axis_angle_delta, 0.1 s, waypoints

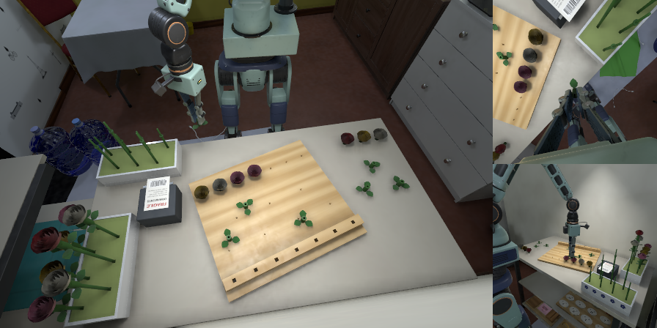R 374 -191 981, 1 0 -100, -46 -89 0, 12. Base. Camera 904 -18 1524, -53 -3 -85, 2 100 -5

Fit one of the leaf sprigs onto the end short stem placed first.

position: -0.2 -12.4 2.4; rotation: -0.02 0.04 -1.00 7.2; gripper: 1.1
base: 0.0 0.0 0.0
